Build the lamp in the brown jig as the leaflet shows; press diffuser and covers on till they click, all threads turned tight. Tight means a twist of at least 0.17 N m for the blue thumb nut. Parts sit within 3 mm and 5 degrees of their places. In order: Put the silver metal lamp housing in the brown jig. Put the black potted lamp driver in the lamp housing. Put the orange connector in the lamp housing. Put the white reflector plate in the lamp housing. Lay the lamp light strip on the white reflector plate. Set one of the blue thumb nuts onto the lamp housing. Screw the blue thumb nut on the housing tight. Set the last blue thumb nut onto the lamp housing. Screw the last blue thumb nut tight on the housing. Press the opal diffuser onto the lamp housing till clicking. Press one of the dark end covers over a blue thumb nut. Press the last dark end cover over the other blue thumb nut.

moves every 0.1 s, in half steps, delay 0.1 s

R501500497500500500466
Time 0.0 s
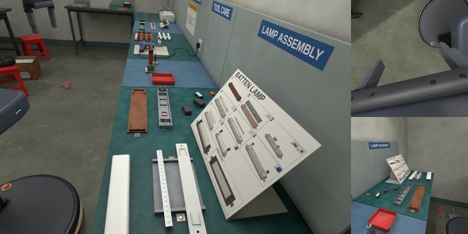C534 R373558465500600500491500400110e343470391

R513508476500510500500
R536522444500526500500
R558532419500540500500
R567538406500548500500
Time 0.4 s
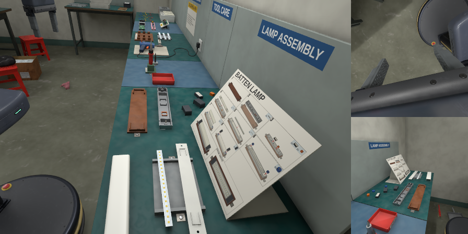C534 R378561458499600500479499402087e343470389

R572542397500552500500
R573542394501552497500
R573544394499552498500
R573544394499552498500
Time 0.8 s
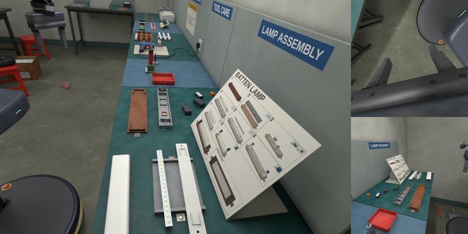C534 R393570436499600500443500418076e343469383

R573542399499552498500
R572542397499552498500
R574544396497552499500
R574542396497550499500
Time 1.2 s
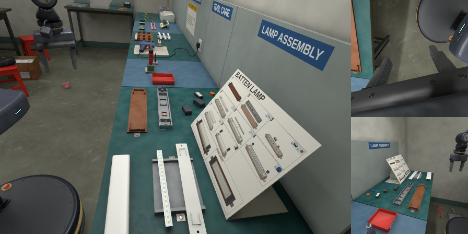C534 R409580414499600501416500446076e347469383

R574542396499550498500
R573542394499552498500
R571542400499550498500
R569540405499548498500
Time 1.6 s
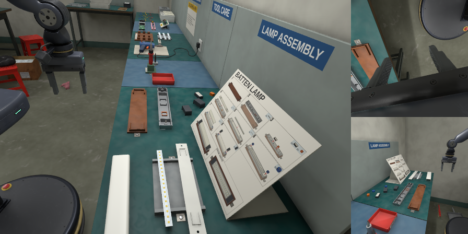C534 R424589392499600501402499481076e361472382

R558534419499540498500
R541524440497528499500
R522512466497516499500
R509504487
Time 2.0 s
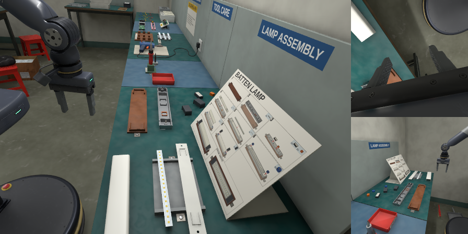C534 R435596377500600500400500507076e374476378

hold
hold
hold
B503502501
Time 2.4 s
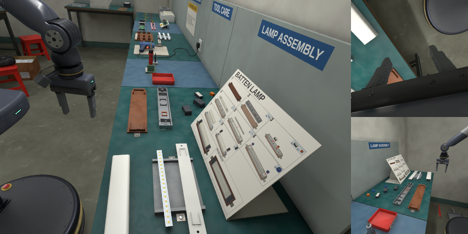C534 R435596376500600500400500509076e376477377

B509506504
B518512508
B527519512
B535525516
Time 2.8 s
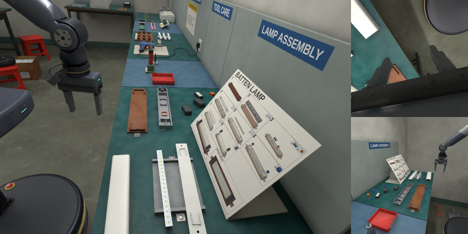C534 R441596381500600500400500507076e380477380

B542530520
B547533522
B550535523
B552537524
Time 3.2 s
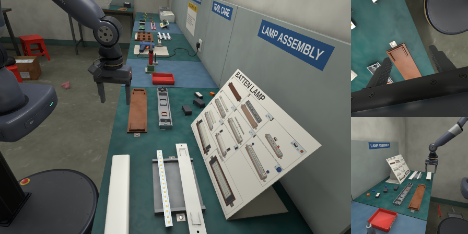C534 R461596400500600500400500501076e398477394

B554539525
B553537524
B551536524
B547534522
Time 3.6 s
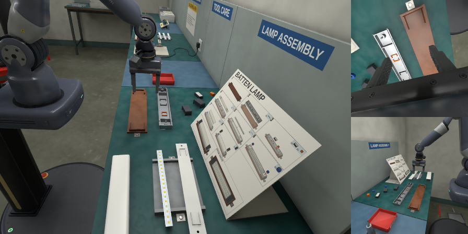C534 R483596425500600500400500493076e421477415

B543531520
B535525516
B528519513
B520513509
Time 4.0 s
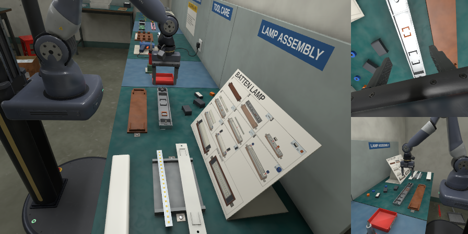C534 R499596445500600500401500488076e438477432

B512508506
hold
hold
hold
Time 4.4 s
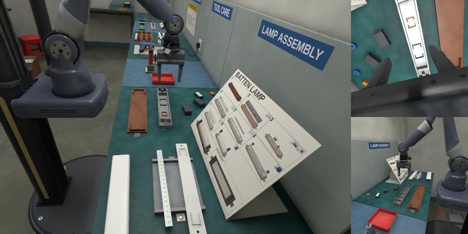C534 R502596450500600500401500486076e444477438

hold
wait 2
E500501
E501513
E503533
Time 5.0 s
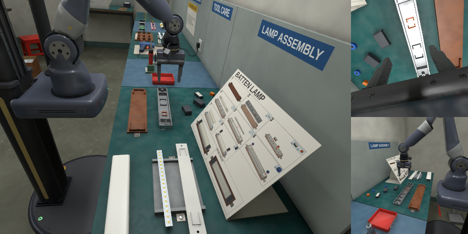C534 R502596450500600500401500486076e444477438

E504548
E503544
hold
hold
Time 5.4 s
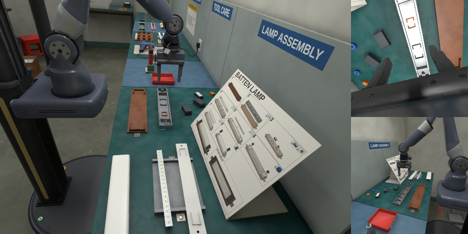C534 R502596450500600500401500486076e444477438

hold
hold
hold
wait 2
R490542510500502500500
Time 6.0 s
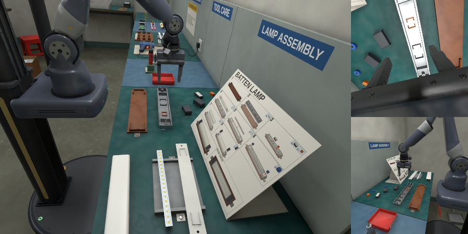C534 R502596450500600500401500486076e444477438

R479582520500504500500
R479582520
R484560513502502500500
R491532506
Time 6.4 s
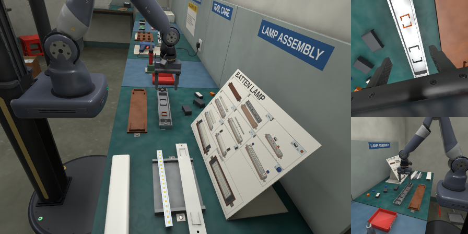C534 R499609453500600500401500488076e451481441

hold
hold
hold
hold
hold
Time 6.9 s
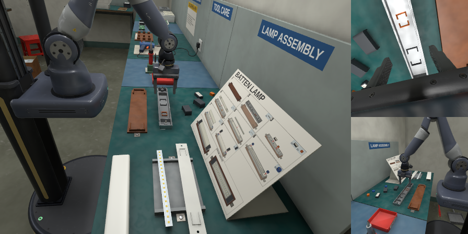C534 R498613454500600500401500489076e454483442

R498498498
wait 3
R498534500
R498568500
R500572502
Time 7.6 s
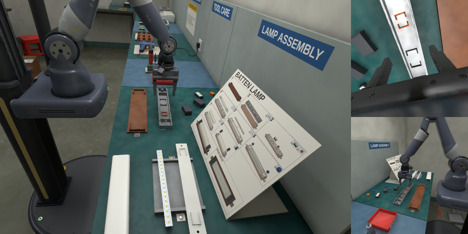C534 R498618454500600500401500489076e456484443

R500556502
R498546500
R498536498
R500518498
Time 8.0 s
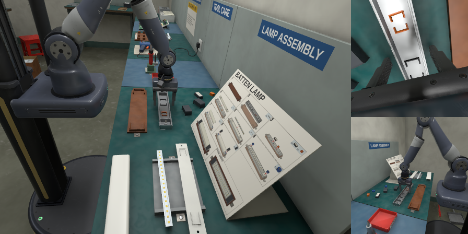C534 R498630454500600500401500489076e466492446

R500504498
hold
hold
R498498500500500500460
R498498500500500500460
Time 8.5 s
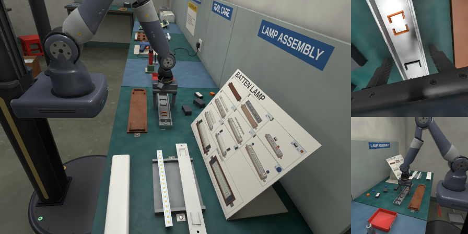C534 R498632454500600500401500489076e468494446

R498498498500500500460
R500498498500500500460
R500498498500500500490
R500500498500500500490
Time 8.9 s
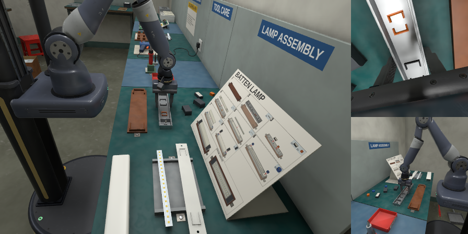C534 R498632454500600500401500489056e468494446

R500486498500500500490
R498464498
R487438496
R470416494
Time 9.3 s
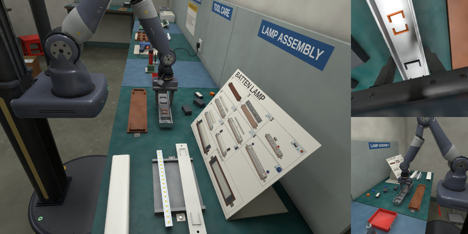C534 R497627454500600500401500489056e465492446

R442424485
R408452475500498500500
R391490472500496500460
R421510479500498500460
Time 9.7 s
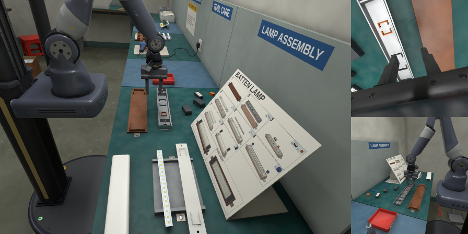C534 R483614451501600500401501488046e448480441

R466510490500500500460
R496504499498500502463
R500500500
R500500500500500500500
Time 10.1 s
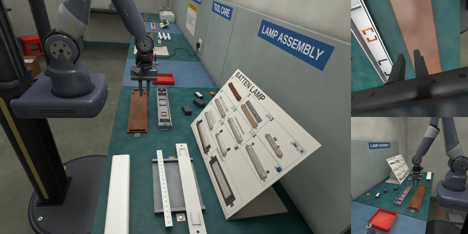C534 R475616449500600500401500487015e445478441

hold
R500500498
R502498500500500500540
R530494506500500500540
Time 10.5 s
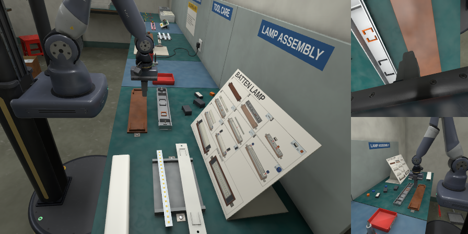C534 R475616449500600500401500487000e445478441

R562490515500502500540
R579492519500502500540
R583496521500502500540
R566498516500502500540
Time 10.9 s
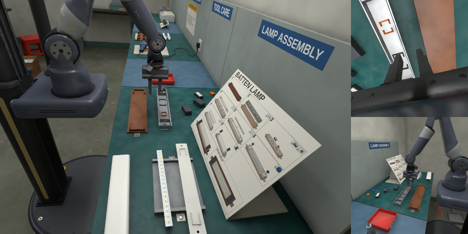C534 R489614452500600500401500488034e449480442

R549498509500500500538
R523498504
hold
hold
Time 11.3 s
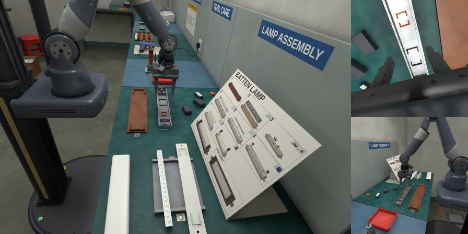C534 R498614454500600500401500488070e454483443

hold
R498532498
R496564499502500500500
R496566499
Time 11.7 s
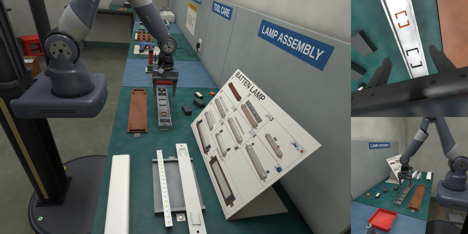C534 R497619454500600500401500488076e456485444

R498554498
R500542498
R500534500
R498518500
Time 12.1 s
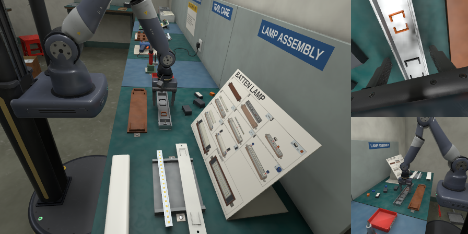C534 R497630454500600500401500488076e466492446

hold
hold
R500498498
R500500498500500500460
R500500498500500500460
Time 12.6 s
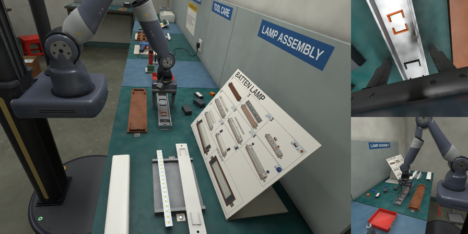C534 R497632454500600500401500488076e467494446

R498498498500500500460
R498498498500500498460
R500498500500500498490
R500498500500500500490
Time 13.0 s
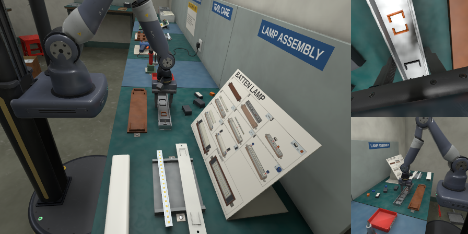C534 R497632454500600500401500488056e467494446

R500494500500500500490
R498476498
R495452497
R480428494
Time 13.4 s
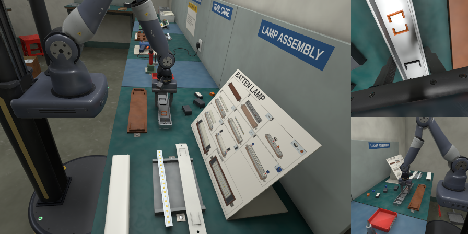C534 R497630454501600500401501488056e466492446

R459416490
R423432482
R398466477500498500500
R391504474
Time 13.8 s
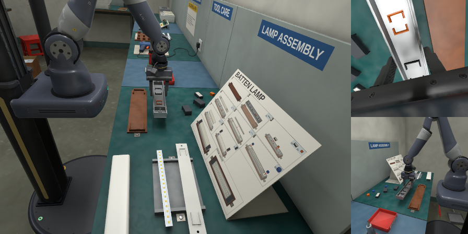C534 R488615452501600500401501488056e450481442

R406532477500498502500
R442542487
R474540493
R493524497
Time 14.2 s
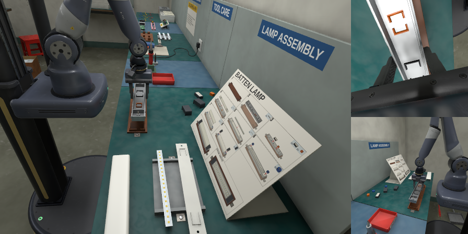C534 R469620448501600501401501487056e447479442

R500506498
hold
hold
R500510498
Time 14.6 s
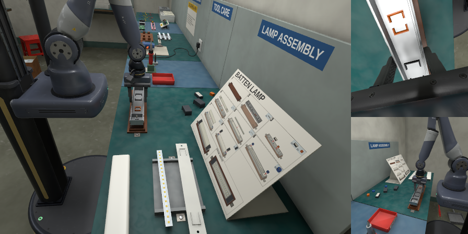C534 R468623448500600500401500487056e451481443

R499520496500498500500
R499524496
R500522498
R498518498
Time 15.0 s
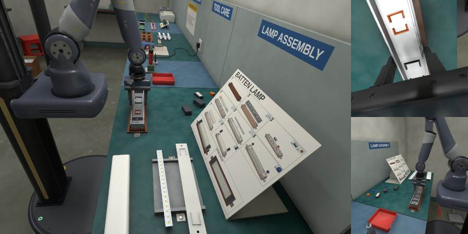C534 R468628447500600500401500486056e456484444

R500512500500500500514
R500506500
hold
hold
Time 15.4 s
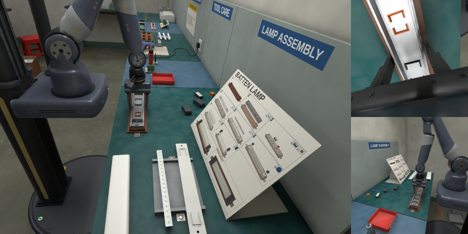C534 R468630447500600500401500486070e460487445

hold
hold
R498476498
R502450502500496500500
R523434512500482498500
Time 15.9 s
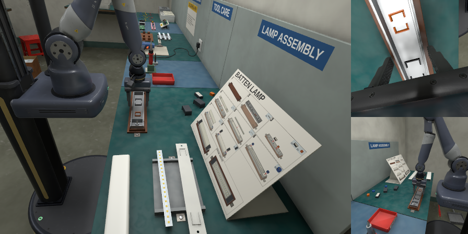C534 R468627447500600500401500486070e457485444

R550432527500464498500
R577446542500446500500
R593466551498432502500
R600484556498428500500
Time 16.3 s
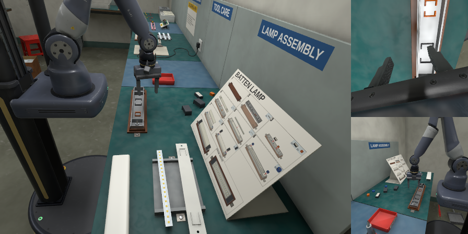C534 R481614454501600500411501455070e446479443

R601494558500428500500
R600498556500428500500
R602498556500426500500
R602498556502426498500
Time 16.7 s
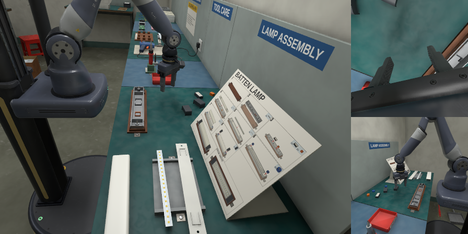C534 R504613467500600499448499415070e455485449

R605498557502424498500
R603498558500424498500
R603502558500426500500
R598508554500430500500
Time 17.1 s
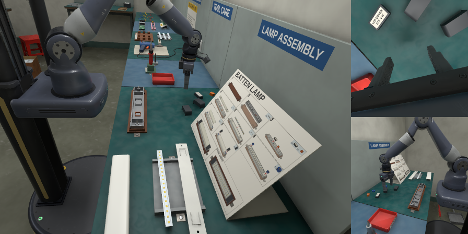C534 R527613480500600500502500400070e466496455

R586516547502438498500
R563522533502454498500
R536524518500474498500
R516516507500488498500
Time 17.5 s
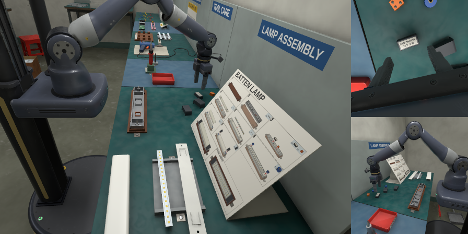C534 R543618489500600500542500409070e477511460

hold
hold
hold
hold
R498530498
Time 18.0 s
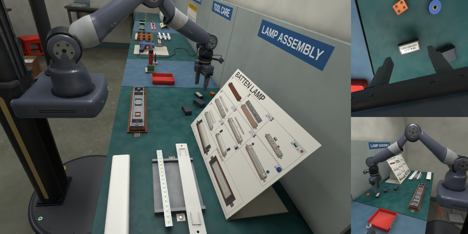C534 R544619489500600500545500410070e479514461

R496560499
R496560499
R498542498
R498522498
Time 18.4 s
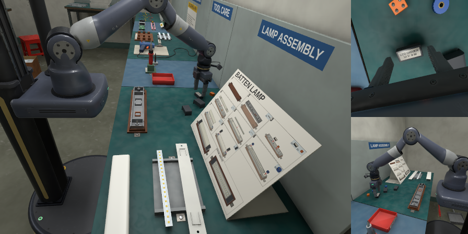C534 R544629489500600500544500410070e481519463

hold
hold
hold
hold
R498498498502500500460
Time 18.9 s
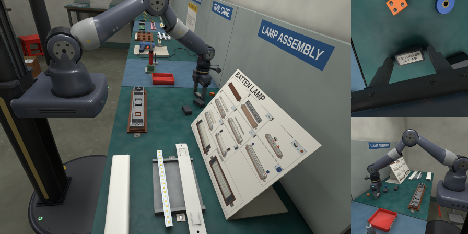C534 R544632489500600500544500410070e482521463

R498498498502500500460
R500498498500500500460
R500498498500500500460
R498498498500500500460
